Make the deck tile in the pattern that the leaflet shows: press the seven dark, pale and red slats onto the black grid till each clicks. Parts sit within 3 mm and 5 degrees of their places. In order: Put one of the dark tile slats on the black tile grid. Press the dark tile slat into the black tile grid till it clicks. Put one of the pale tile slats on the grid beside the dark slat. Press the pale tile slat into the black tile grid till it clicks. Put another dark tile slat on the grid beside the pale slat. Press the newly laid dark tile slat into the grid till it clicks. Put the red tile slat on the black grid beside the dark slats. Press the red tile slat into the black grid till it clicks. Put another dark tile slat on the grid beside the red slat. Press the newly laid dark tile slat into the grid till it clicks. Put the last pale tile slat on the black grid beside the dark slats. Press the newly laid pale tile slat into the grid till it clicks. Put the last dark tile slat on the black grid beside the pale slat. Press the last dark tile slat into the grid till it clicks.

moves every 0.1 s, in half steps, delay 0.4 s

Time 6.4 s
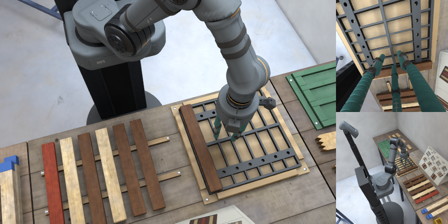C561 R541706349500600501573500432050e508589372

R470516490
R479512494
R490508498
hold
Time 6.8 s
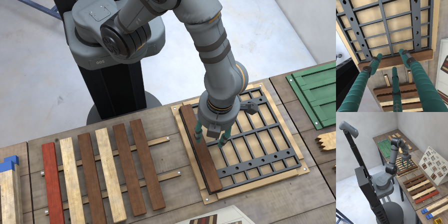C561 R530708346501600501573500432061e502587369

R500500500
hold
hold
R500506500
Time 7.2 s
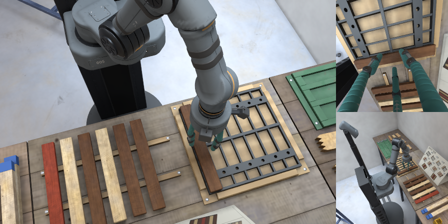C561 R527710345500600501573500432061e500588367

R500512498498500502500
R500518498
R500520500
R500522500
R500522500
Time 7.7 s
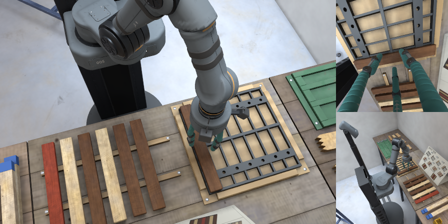C561 R526711345500600501573500432061e501588367

hold
R500504502
hold
R500500500500500500483
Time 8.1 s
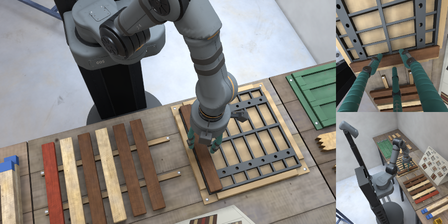C561 R527715344499600500573500432061e504590365

hold
hold
hold
hold
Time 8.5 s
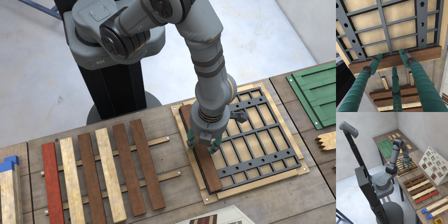C561 R526716345499600500573500432061e504591364

hold
hold
hold
hold
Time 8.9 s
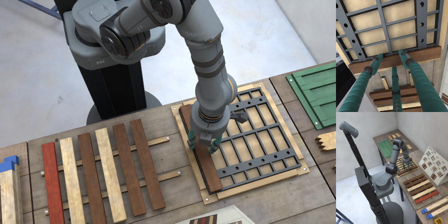C561 R527716345499600500573500432056e504591364

hold
hold
hold
R500486500
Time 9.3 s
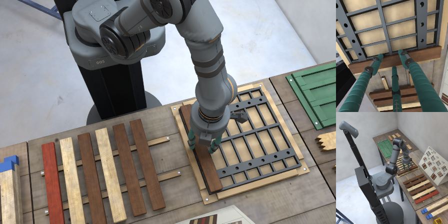C561 R527716345499600500573500432054e504591364

R504472501
R529460510
R557458518
R583474525
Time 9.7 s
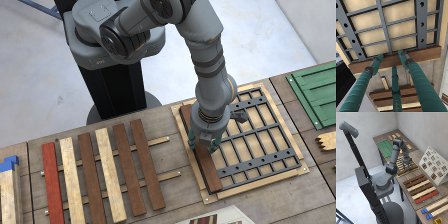C561 R527716345499600500573500432054e504591364

R600492531
R606500532
R608500533
R605498534
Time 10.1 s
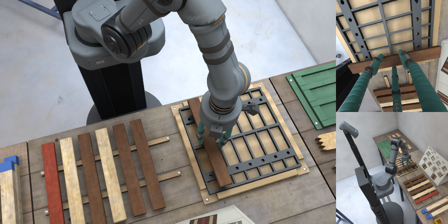C561 R535708347499600500573500432054e504588369

R603498534501500496500
R604500532
R600502529
R586504526
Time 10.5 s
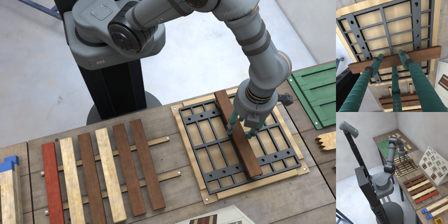C561 R557708354498600500573501432054e518594375

R571508521
R547514512
R523516505
R510510502
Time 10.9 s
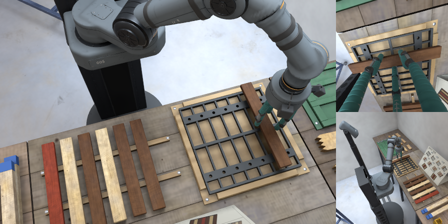C561 R579708361499600501573501432054e531603379

hold
hold
hold
R498510498
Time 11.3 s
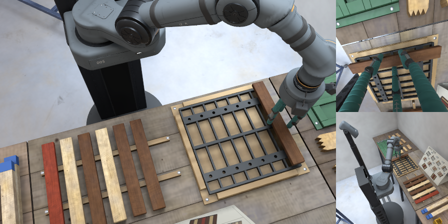C561 R588711364499600500573501432054e538611382

R499518496
R499522496
R498522498498500500510
R498514500498500500507
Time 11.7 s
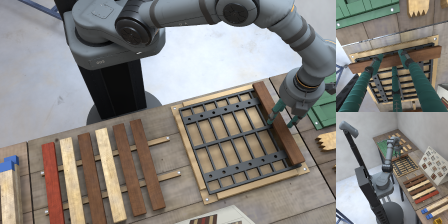C561 R588711364500600500573500432054e538611382

hold
R500500500
hold
hold
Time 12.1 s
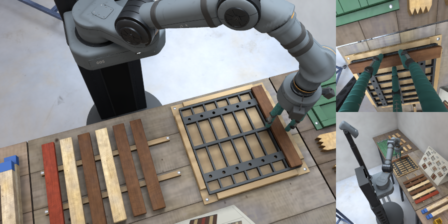C561 R588716363500600500573500432057e539613381

hold
R498490500
R494480499500500500485
R477486493
R461498490
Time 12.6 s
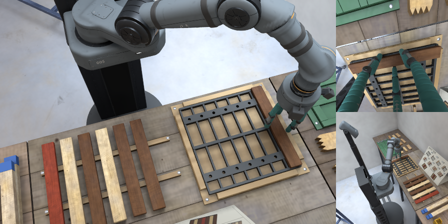C561 R588716363500600500573500432061e539613381

R471508490
R489514496
R500522502
R502524500
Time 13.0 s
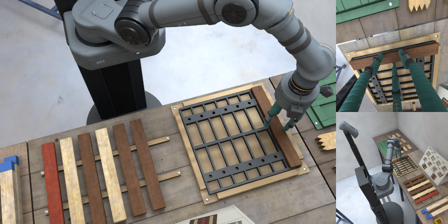C561 R585714362500600499573499432051e537610381

R500526500
hold
hold
R500504500499500504514
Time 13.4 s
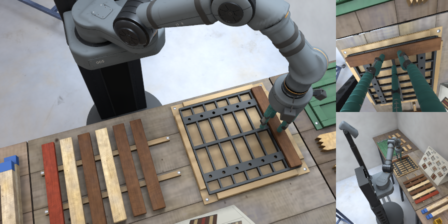C561 R582715361501600500573499432046e536609380

R496484497
R473468490
R442460484
R417472476
